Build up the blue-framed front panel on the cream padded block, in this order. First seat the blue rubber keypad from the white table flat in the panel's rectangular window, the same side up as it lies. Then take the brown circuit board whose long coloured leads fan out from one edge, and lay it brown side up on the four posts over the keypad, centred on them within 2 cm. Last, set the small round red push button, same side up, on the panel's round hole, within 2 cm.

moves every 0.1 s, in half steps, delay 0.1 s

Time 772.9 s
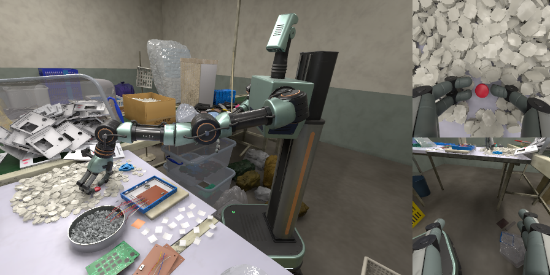C521 R508625527451546426415491551126t500425646i512574647m488574647e595565614 L405615400467594496529514595028t500523629i512478631m488478631e504556412

Lt500501501
hold
hold
hold
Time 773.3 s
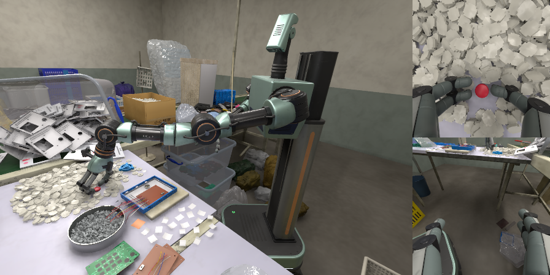C521 R508625527451546426415491551126t500425646i512574647m488574647e595565614 L405615400467594496529514595028t500523629i512478631m488478631e504556412

Lt500500501
hold
hold
L504502500
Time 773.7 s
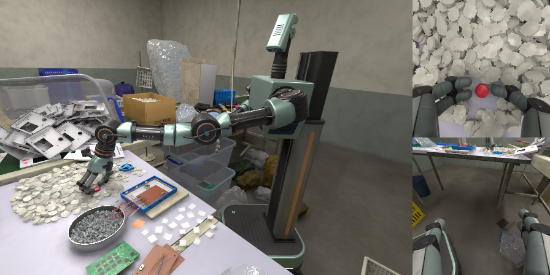C521 R508625527451546426415491551126t500425646i512574647m488574647e595565614 L405614400467594496529514595028t500523630i512478631m488478631e504556412

L504504500
hold
L504504500
L503506499
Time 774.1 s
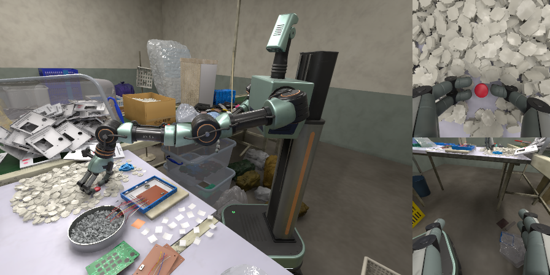C521 R508625527451546426415491551126t500425646i512574647m488574647e595565614 L405615400466594496529514595028t500523630i512478631m488478631e504557412

hold
Lt500501501
hold
hold
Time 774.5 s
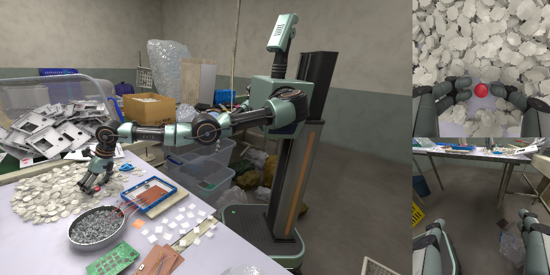C521 R508625527451546426415491551126t500425646i512574647m488574647e595565614 L405615400466594496529514595027t500522629i512478631m488478631e504557412

Lt500502501
hold
hold
hold
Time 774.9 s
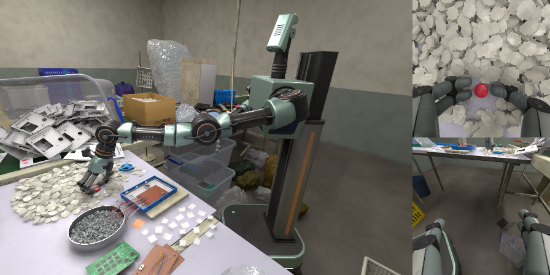C521 R508625527451546426415491551126t500425646i512574647m488574647e595565614 L405615400466594496529514595028t500523629i512478631m488478631e504556412

L504506500
Lt500502502
hold
hold
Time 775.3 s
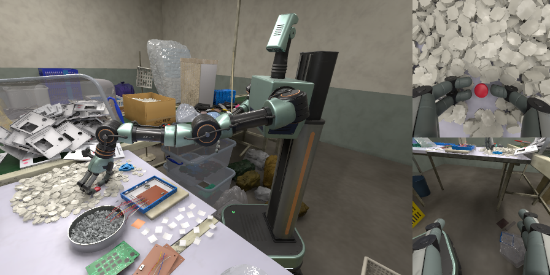C521 R508625527451546426415491551126t500425646i512574647m488574647e595565614 L405615400466594496529514595027t500523629i512478631m488478631e504557412

hold
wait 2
Lt500503502
hold
hold
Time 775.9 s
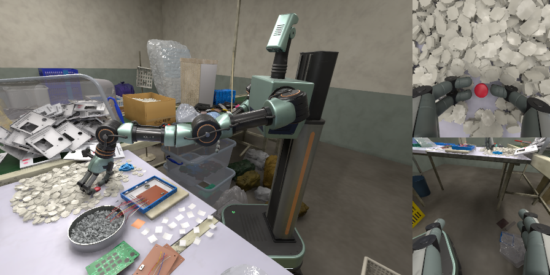C521 R508625527451546426415491551126t500425646i512574647m488574647e595565614 L405615400466594496529514595027t500523629i512478631m488478631e504557412

hold
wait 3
Lt500502502i500501500m500501500
L503506497500500500500t500496501i500505500m500505500
L503508497503500499500
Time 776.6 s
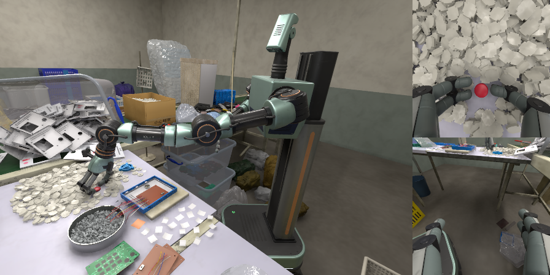C521 R508625527451546426415491551126t500425646i512574647m488574647e595565614 L405615400466594496529514595027t500523629i512478631m488478631e504557412

Lt500496500i500505500m500505500
Lt500497500i500505500m500505500
hold
Lt500497501
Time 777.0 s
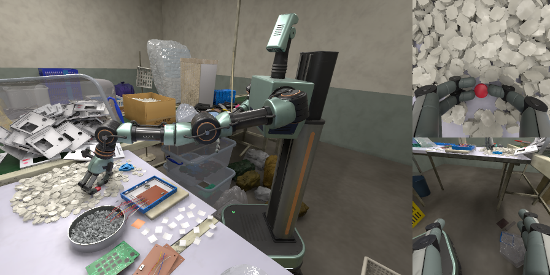C521 R508625528451546426415491551126t500425646i512574647m488574647e595565614 L405615401467594498529513595017t500519629i512484631m488483631e504555412

L503506497t500500499i500501499m500502499
Lt500498498i500503498m500504498
L503506497t500497498
Li500502499
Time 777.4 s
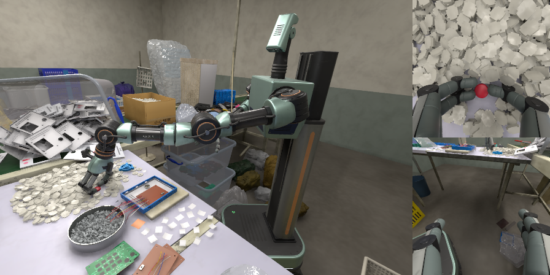C521 R508625528451546426415491551126t500425646i512574647m488574647e595565614 L405615400467594498529513595016t500519629i512486630m488484630e504555412

Lm500504499
hold
hold
hold
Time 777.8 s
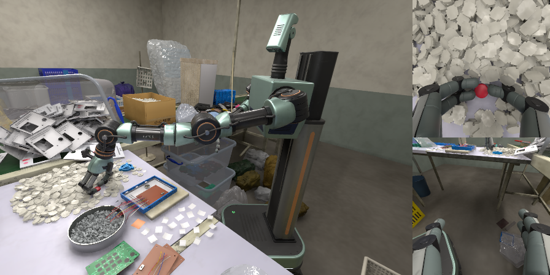C521 R508625527451546426415491551126t500425646i512574647m488574647e595565614 L405615400467594497529513595015t500518629i512488629m488484630e504556412

hold
hold
hold
hold
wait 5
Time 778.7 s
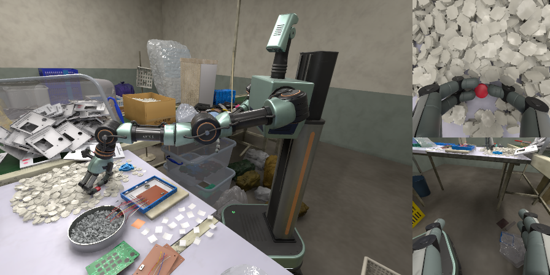C521 R508625527451546426415491551126t500425646i512574647m488574647e595565614 L405615400467594497529513595015t500518629i512488629m488484630e504556412

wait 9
L503502497
hold
L503498497
L503496497
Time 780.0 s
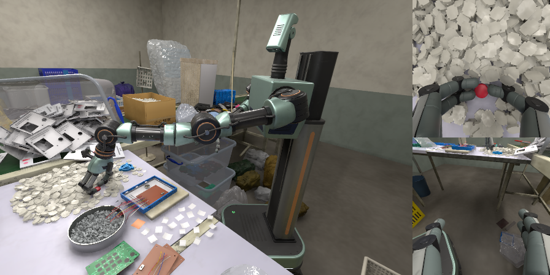C521 R508625527451546426415491551126t500425646i512574647m488574647e595565614 L405615400467594497529513595015t500518629i512488629m488484631e504555412

L503494497t500497499
L503492499t500498500i500500501m500504499
L503492499
Lt500498499
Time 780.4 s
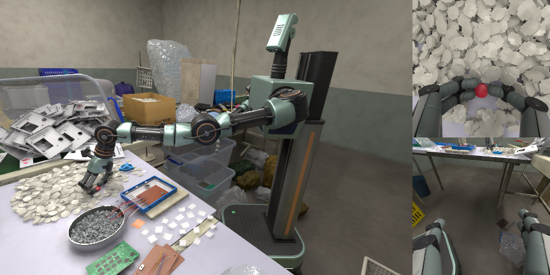C521 R508625527451546426415491551126t500425646i512574647m488574647e595565614 L405614400467594497529513595015t500518630i512488630m488484631e504556412

hold
hold
hold
hold
L504496500
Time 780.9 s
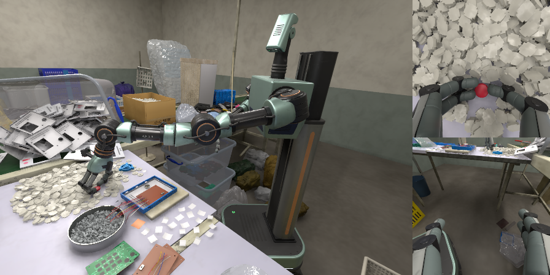C521 R508625527451546426415491551126t500425646i512574647m488574647e595565614 L405614400467594497529513595015t500518630i512488630m488484631e504556412

hold
L504498500
hold
hold
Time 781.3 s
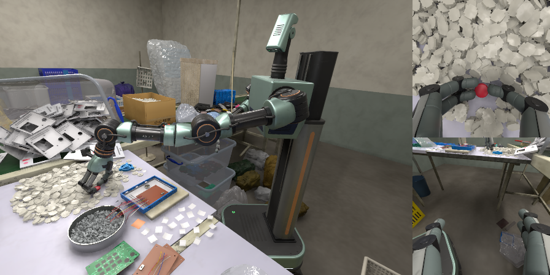C521 R508625527451546426415491551126t500425646i512574647m488574647e595565614 L405614400467594497529513595015t500518630i512488630m488484631e504557412

hold
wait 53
L504496500
L504494500
L504494500
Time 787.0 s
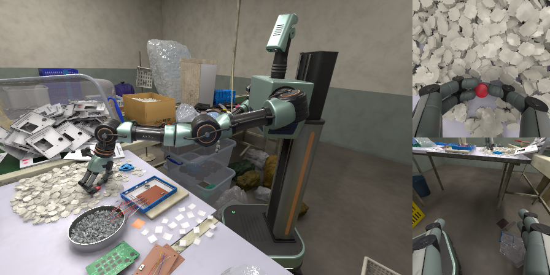C521 R508625527451546426415491551126t500425646i512574647m488574647e595565614 L406614400467594497529513595015t500518630i512488630m488484631e504557412

L503494499
hold
L503496499
hold
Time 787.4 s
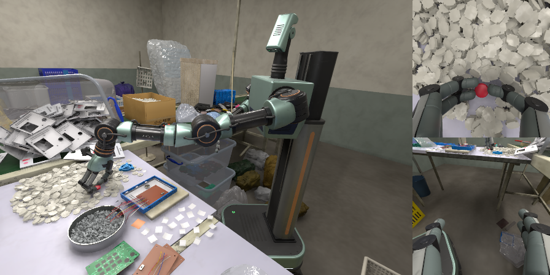C521 R508625527451546426415491551126t500425646i512574647m488574647e595565614 L406613400467594497529513595015t500518630i512488630m488484631e504557412

hold
hold
hold
hold
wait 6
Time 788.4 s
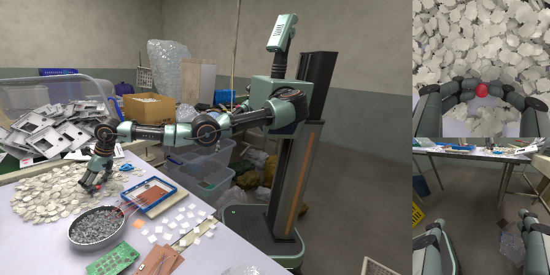C521 R508625527451546426415491551126t500425646i512574647m488574647e595565614 L406613400467594497529513595015t500518630i512488630m488484631e504557412

hold
hold
hold
hold
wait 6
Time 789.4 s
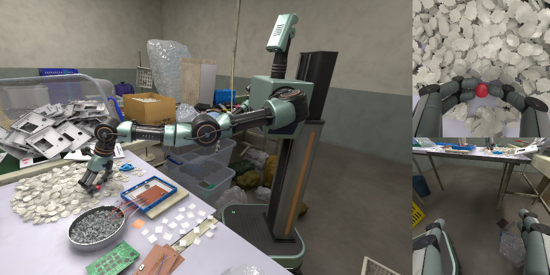C521 R508625527451546426415491551126t500425646i512574647m488574647e595565614 L406613400467594497529513595015t500518630i512488630m488484631e504557412

hold
hold
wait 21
L503488499
L504476500
